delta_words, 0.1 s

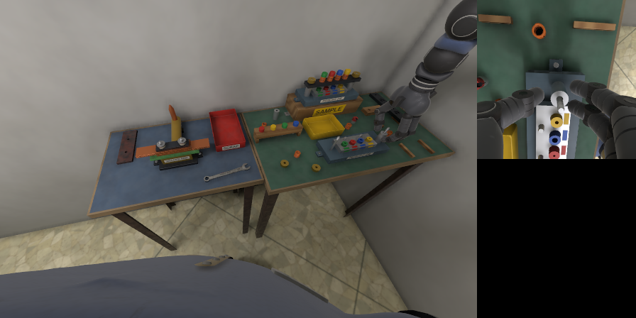R 543 482 484, 3 100 -3, 21 -3 -98, 33, tips 0 -28 177, 15 27 178, -15 27 178. Base. Camera 555, 0 80 60, 100 1 0

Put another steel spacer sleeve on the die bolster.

R left 6 up 20 near 1 tipaway 0 open 1t500500500i500500500m500500500 B500500500
